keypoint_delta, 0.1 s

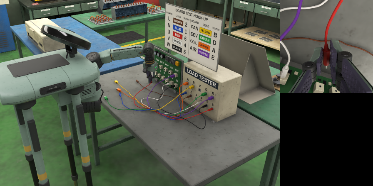R 66 939 1860, 9 98 16, -86 0 51, 12. Base. Camera 1900, -1 49 87, 100 2 0

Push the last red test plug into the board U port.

R536510518497500497523500493
